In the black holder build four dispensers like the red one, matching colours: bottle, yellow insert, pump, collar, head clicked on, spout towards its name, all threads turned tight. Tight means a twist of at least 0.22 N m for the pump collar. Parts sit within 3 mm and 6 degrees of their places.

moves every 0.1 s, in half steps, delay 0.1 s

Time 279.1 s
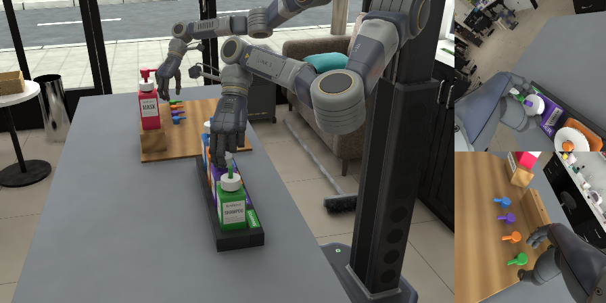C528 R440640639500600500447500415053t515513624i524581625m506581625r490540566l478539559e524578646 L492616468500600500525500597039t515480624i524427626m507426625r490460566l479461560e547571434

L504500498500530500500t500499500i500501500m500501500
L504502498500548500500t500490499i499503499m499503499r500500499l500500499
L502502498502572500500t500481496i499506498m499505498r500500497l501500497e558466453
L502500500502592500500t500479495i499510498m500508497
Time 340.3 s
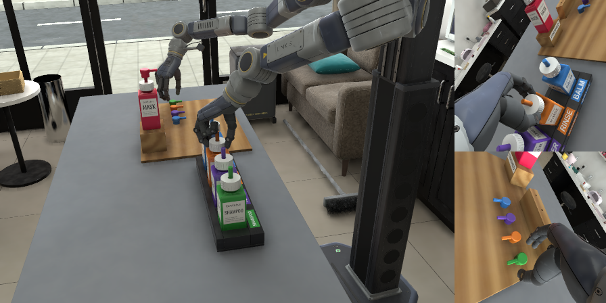C528 R440640639500600500447500415053t515513624i524581625m506581625r490540566l478539559e524578646 L488618490500600499590500456033t516477624i524429625m506429625r490460559l479460553e555531424

L500500498500538500500r499499499l500499499e504516494
L500500498500542500500e525580471
L502500498500554500500e529624469
L504500498500562500500m500514496r500498499l500499499e519632487
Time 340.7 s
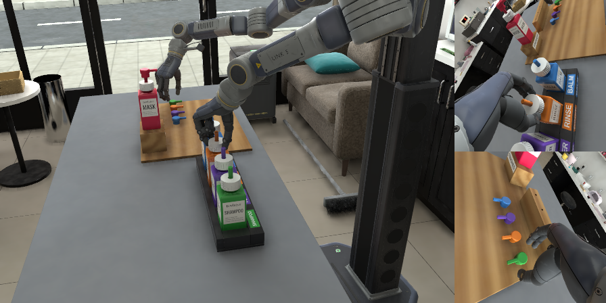C528 R440641639500600500447500415053t515513624i524581625m506581625r490540566l478539559e524578646 L488618490500600499573500431033t516477624i524429625m506429625r490459557l478459552e556532423

L504500500502562500500e502604504
L502500500500542500500
L502500500
L504500500500504502500
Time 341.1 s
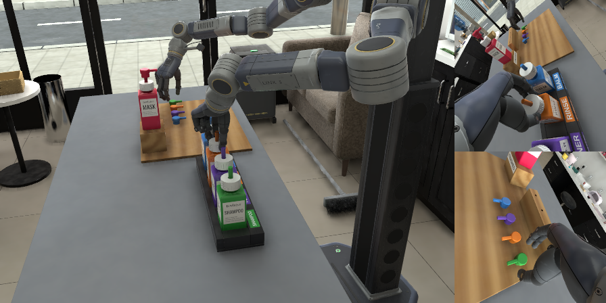C528 R440640639500600500447500415053t515513624i524581625m506581625r490540566l478539559e524578646 L488618490500600501540500408033t516477624i524429625m506429625r490457556l478458551e558553422

hold
L502500498500500500500
hold
L502500500500512500500
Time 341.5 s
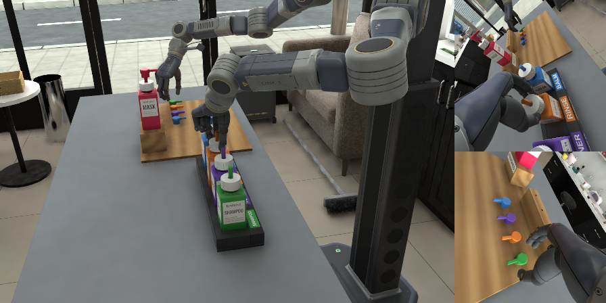C528 R440640639500600500447500415053t515513624i524581625m506581625r490540566l478539559e524578646 L488618490500600500539501408033t516477624i524429625m506429625r490457556l478458551e558553422

L502500500500526500500
L502500500500530500500
L502500498498532500500
L502500498500532500500
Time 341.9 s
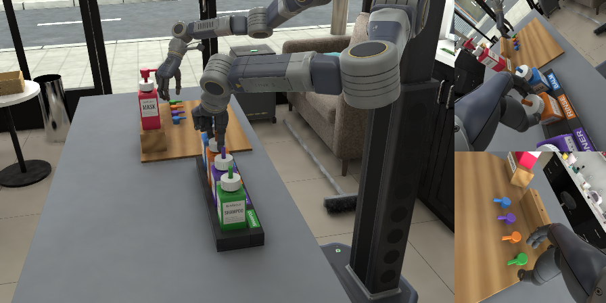C528 R440640639500600500447500415053t515513624i524581625m506581625r490540566l478539559e524578646 L488618490500600500525500403033t516477624i524429625m506429625r490457556l478458551e556556423

L502500500500532500500
L504500500500532500500e471500517
L504500498500532500500
L502500498500532500500
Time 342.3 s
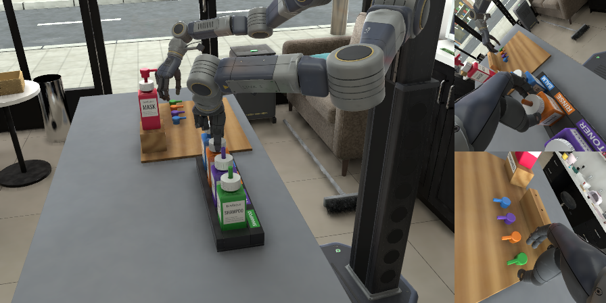C528 R440640639500600500447500415053t515513624i524581625m506581625r490540566l478539559e524578646 L488618490500600500501500400033t516477624i524429625m506429625r490457556l478458551e551557427

L502500500500532500500
L504500500500532500500
L504500498500532500500e471494521
L504500498498532500500t497471491
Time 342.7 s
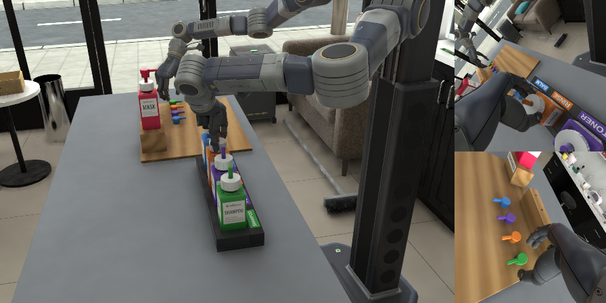C528 R440640639500600500447500415053t515513624i524581625m506581625r490540566l478539559e525578646 L488618490500600500477500403033t519477624i524429625m506430625r490457556l478458551e546557430

L504500498498532500500
L504500498500524500500t494472491
L504500498500516500500
L504500498500514500500t492471491m501512496
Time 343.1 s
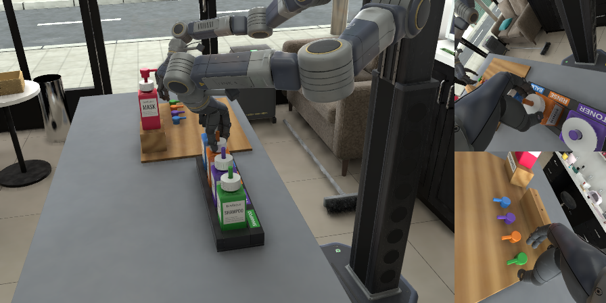C528 R440640639500600500447500415053t515513624i524581625m506581625r490540566l478539559e524578646 L488618490500600500458500409033t521477624i523429625m505431625r490457556l478458551e541556434

L504500498500514500500
L504500498500512500500t491471491
L504500498500512500500
L504500498500514500500t490471490
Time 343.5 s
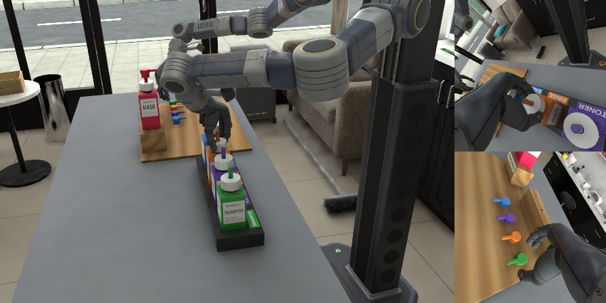C528 R440640639500600500447500415053t515513624i524581625m506581625r490540566l478539559e525578646 L488618490500600500451500413033t521477624i523429625m505431625r490457556l478458551e539556436

L504498498500500500500
Lt489471490
hold
Lt489472490i499515496
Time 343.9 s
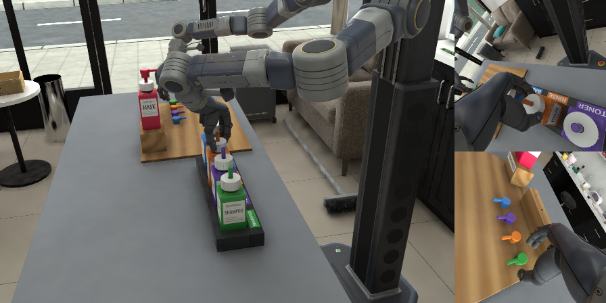C528 R440640639500600500447500415053t515513624i524581625m506581625r490540566l478539559e525578646 L488618490500600500450500413033t520477624i523429625m505430625r490457556l478458551e539557436

hold
L502500498500502500500t490475492i499513497m501511496
L502500498500498500500t495490498i499505499m501505499
L504498498500492500500t500501500i500499500m500499500
L504498498500476500500t500502500i500498500m500498500
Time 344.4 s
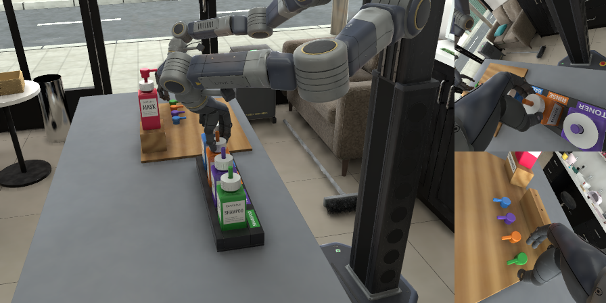C528 R440640639500600500447500415053t515513624i524581625m506581625r490540566l478539559e524578646 L488618490500600500453500412034t520478625i524428625m505430625r490457556l478458551e539557435

L502498498500458500500t500502500i500497500m500497500e533502474
L502498498500434502500t500503500i500496500m500496500
L502498498500410502500t498509500i500491500m500491500r500501504l501502502e570498451
L504498500502398500500t497507500i500494500m501492500l500501503
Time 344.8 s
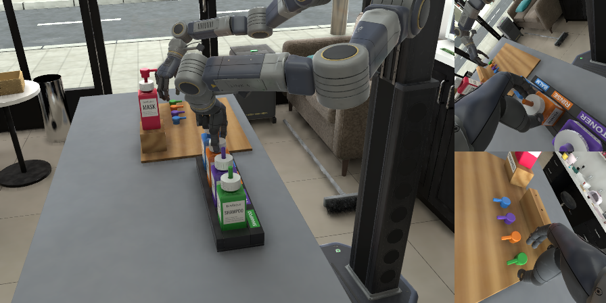C528 R440640639500600500447500415053t515513624i524581625m506581625r490540566l478539559e524578646 L488618490500600499491499400042t520482625i524424625m505425625r490457556l478458551e547558430

L504496500502396500500t497505500r500502507l501502505e564460459
L502496500502412500500t497501500l500501504
L502496500500432500500r500499503e513438489
L500498500500444500500r500500502l500500502
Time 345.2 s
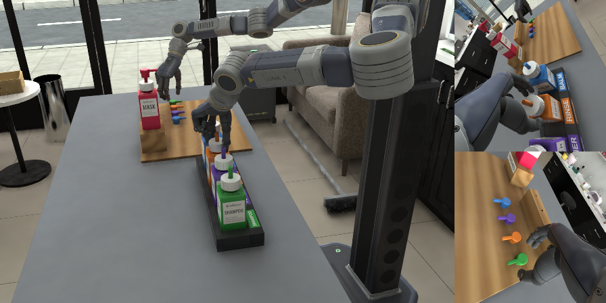C528 R440640639500600500447500415053t515513624i524581625m506581625r490540566l478539559e524578646 L488617490500600500557500418054t516488625i524419625m506418625r490459563l478460556e560551421

L502498498500446500500r500500502e488426505
L504498500502448500500l501500502
L504498502502450500500r500501501
L504498500500448500500
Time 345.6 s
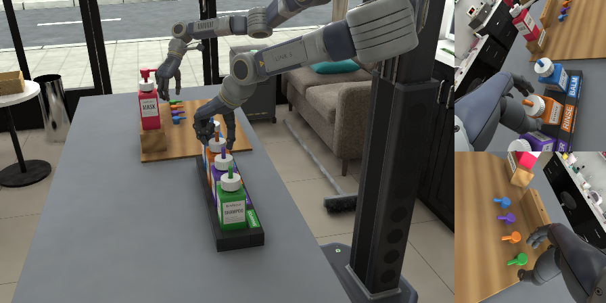C528 R440640639500600500447500415053t515513624i524581625m506581625r490540566l478539559e524578646 L488617490500600500584500446054t515488625i524419625m506418625r490459565l479460559e558536421

L502498498500448500500l500501501
Re498500498 L500498498500436500500e484552507
L500498498500416500500
L500486500500424502500e457540524
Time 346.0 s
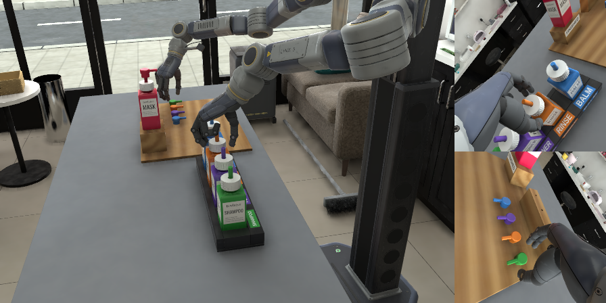C528 R440640639500600500447500415053t515513624i524581625m506581625r490540566l478539559e524578646 L488617490501600500599499488054t515488625i524419625m506418625r490460566l478461560e557543422

L500468502500460502500
L499456512498484500500
L499456528498482500500
L496466536500474500500
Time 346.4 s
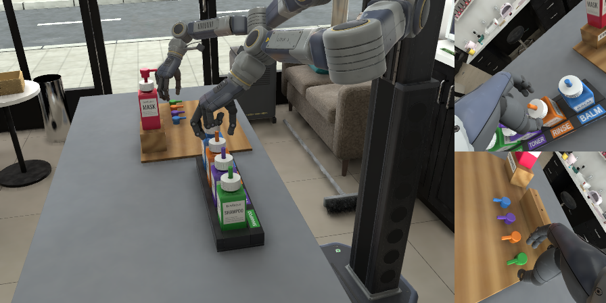C528 R440640639500600500447500415053t515513624i524581625m506581625r490540566l478539559e524578646 L488610492500600500598500518054t515488625i524419625m506418625r490460566l478461560e550546426

L494480534500470500500e444498541
L497490528500468500500e446498548
L499492524500468500500
L499492520500468500500
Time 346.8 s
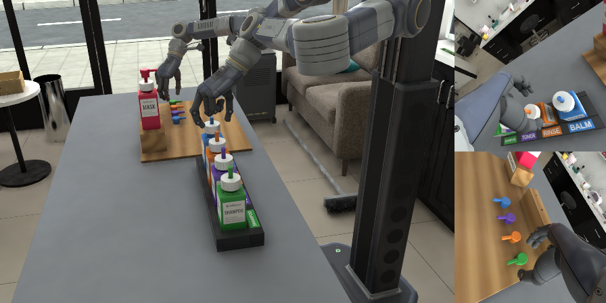C528 R440641639500600500447500415053t515513624i524581625m506581625r490540566l478539559e524578646 L486606500499600500592500540054t515488625i524419625m506418625r490460566l478461560e538546435

L499494520500468500500
L499494522500468500500
L497494524500468500500e464506548
L497494524500470500500e468502547
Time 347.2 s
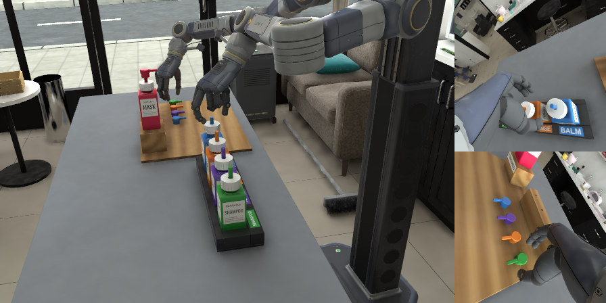C528 R440640639500600500447500415053t515513624i524581625m506581625r490540566l478539559e524578646 L485605505499600500579500561054t515488625i524419625m506418625r490460566l478461560e529548444

L499494522500472500500e472496543
L499498520500478500500e476490539
L497500520500484500500e478482539
L499500518500488500500e482482533
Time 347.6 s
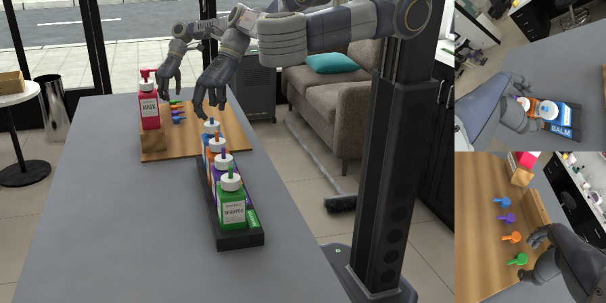C528 R440640639500600500447500415053t515513624i524581625m506581625r490540566l478539559e525578646 L484604510500600500566500575054t515488625i524419625m506418625r490460566l478461560e523547454

Re496496498 L499502516e489488524
L500502510500498500500e493490514
hold
hold
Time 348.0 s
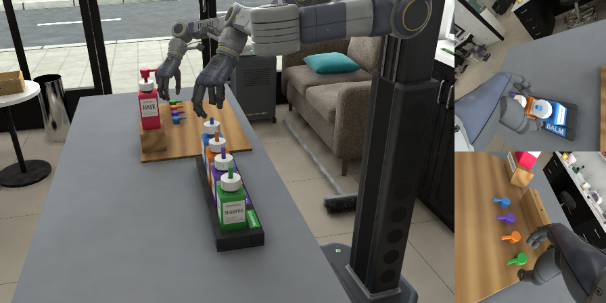C528 R440640639500600500447500415053t515513624i524581625m506581625r490540566l478539559e525578646 L484605513500600500563500578054t515488625i524419625m506418625r490460566l478461560e520544459

hold
hold
L504514498t500495500i500505500m500505500
L504530498
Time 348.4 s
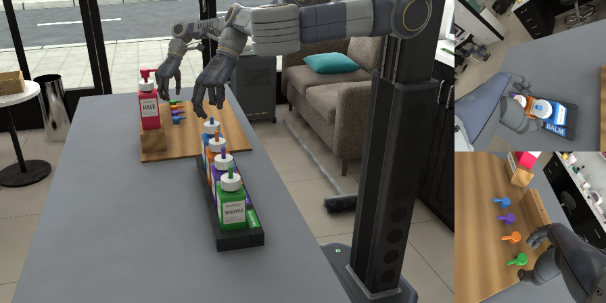C528 R440640639500600500447500415053t515513624i524581625m506581625r490540566l478539559e524578646 L484605513500600500563500578054t515488625i524419625m506419625r490460566l478461560e520544459

L504542496t500495500i500505500m500505500
L502544496t500496500i500505500m500505500
L502534498500504500500t500496500i500505500m500505500
L504520500500506500500t500496500i500505500m500505500
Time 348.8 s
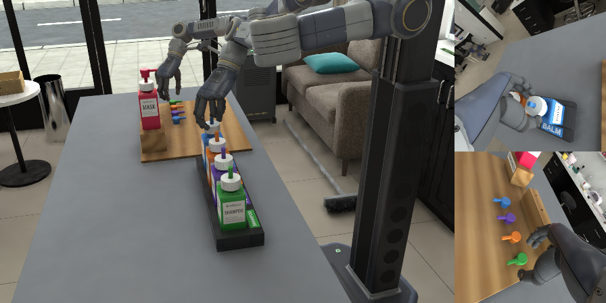C528 R440640639500600500447500415053t515513624i524581625m506581625r490540566l478539559e524578646 L484614512500600500563500578041t515482625i524426625m506426625r490460566l478461560e521549459

L504508498500510500500t500495500i500505500m500505500
L504502498500518500500t500496499i500502499m500501499e505492488
L502500498500532500500t500489498i499505499m500504499r500499498l501499498
L502502498500550500500t501481495i499509498m500507497r500500497e518482463
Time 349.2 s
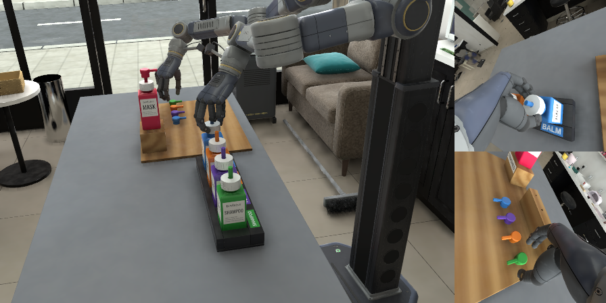C528 R440640639500600500447500415053t515513624i524581625m506581625r490540566l478539559e524578646 L484616512500600500571500570037t516480625i524428625m506428625r490460566l478461560e521549458

L502502498502574500500t500483496i499509498r500500497l501500497e533472439
L502500498502596500500t500487497i499508498m500506498r500500497l501500497e548464422
L504500498500606500500t500485497i499509498m500507498r500500497
L504502498500606500500t500482496r500500497l500500498e559462431
